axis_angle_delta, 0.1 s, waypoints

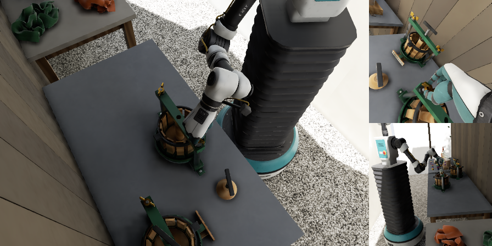R 437 -426 252, -1 -4 -100, 77 -64 2, 7, tips 15 31 124, 15 63 125, 7 45 65, -10 42 58, -21 41 53. Base. Camera 846 -474 1104, -48 0 -87, 2 100 -1

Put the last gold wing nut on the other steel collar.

position: 0.0 0.2 -0.6; rotation: -0.60 -0.80 -0.01 1.6; gripper: 0.0; thumb: 0.0 0.6 -0.1; index: 0.1 -0.6 -0.1; middle: 0.0 0.0 0.0; ring: 0.0 0.0 0.0; little: 0.0 0.0 0.0
base: 0.0 0.0 0.0
